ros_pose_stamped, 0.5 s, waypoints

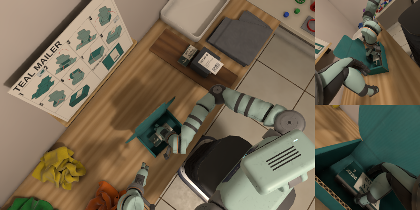R 434 109 36, 0 0 -100, 100 -5 0, 58, tips 12 3 104, 18 73 105, 3 73 105. L 360 300 191, 0 1 -100, -51 86 1, 39, tips 13 -13 105, 17 -65 106, 4 -65 105. Base. Camera 379 201 1197, 15 -16 -98, -72 -69 0
right_pose: {position: {x: 0.4340, y: 0.1094, z: 0.0356}, orientation: {x: -0.726, y: -0.688, z: 0.001, w: 0.001}}
right_gripper: {position: 0.0576}
right_thumb: {thumb_x: 0.0125, thumb_y: 0.0028, thumb_z: 0.1042}
right_index: {index_x: 0.0181, index_y: 0.0728, index_z: 0.1052}
right_middle: {middle_x: 0.0035, middle_y: 0.0733, middle_z: 0.1054}
left_pose: {position: {x: 0.3603, y: 0.3005, z: 0.1914}, orientation: {x: -0.263, y: 0.965, z: 0.007, w: 0.002}}
left_gripper: {position: 0.0394}
left_thumb: {thumb_x: 0.0126, thumb_y: -0.0132, thumb_z: 0.1045}
left_index: {index_x: 0.0175, index_y: -0.0654, index_z: 0.1055}
left_middle: {middle_x: 0.0038, middle_y: -0.0649, middle_z: 0.1051}
base: {forward: 0.0000, left: 0.0000, turn_left: 0.000}

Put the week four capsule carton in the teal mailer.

right_pose: {position: {x: 0.4340, y: 0.1094, z: 0.0357}, orientation: {x: -0.726, y: -0.688, z: 0.001, w: 0.001}}
right_gripper: {position: 0.0703}
right_thumb: {thumb_x: 0.0125, thumb_y: -0.0025, thumb_z: 0.1042}
right_index: {index_x: 0.0181, index_y: 0.0802, index_z: 0.1052}
right_middle: {middle_x: 0.0035, middle_y: 0.0807, middle_z: 0.1054}
left_pose: {position: {x: 0.3603, y: 0.3003, z: 0.1914}, orientation: {x: -0.263, y: 0.965, z: 0.006, w: 0.003}}
left_thumb: {thumb_x: 0.0127, thumb_y: -0.0133, thumb_z: 0.1045}
left_index: {index_x: 0.0174, index_y: -0.0649, index_z: 0.1055}
left_middle: {middle_x: 0.0039, middle_y: -0.0645, middle_z: 0.1058}
